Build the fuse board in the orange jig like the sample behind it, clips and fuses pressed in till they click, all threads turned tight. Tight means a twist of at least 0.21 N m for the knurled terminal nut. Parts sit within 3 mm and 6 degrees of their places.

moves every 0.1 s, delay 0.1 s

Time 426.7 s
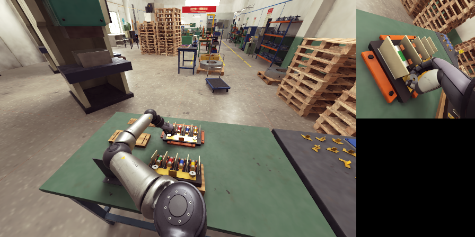C538 R484643385500600500599500512016t516525603i519553605m504556605r491534550e446590307 E420538

R500499496500514500500
R500499496500516500500
R500499495500516500500
R500498494500517500500
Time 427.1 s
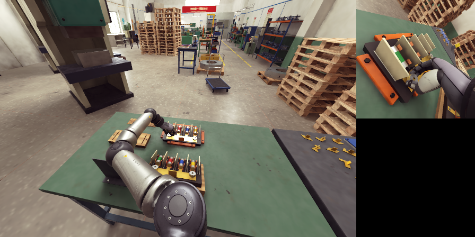C538 R483643385500600500600500499017t514525603i520552605m505557605r491535548e448590309 E420538

R500499493500517501500t505543472i496477489m499473485r500501499
R499499493500518501500
R499499492500518501500
R499498492499518500500i495480490m499471484
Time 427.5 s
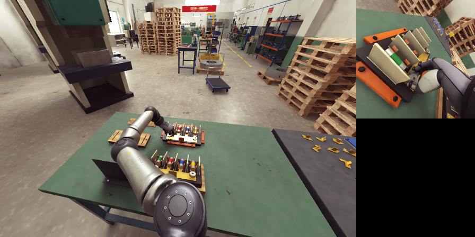C538 R484643385500600501598500481016t511525603i522551604m505558606r491536547e451590312 E420538

R498498491499517500500
R498498490499517501500t510543471i495479489m499472485
R497498490499513501500
Re507503505
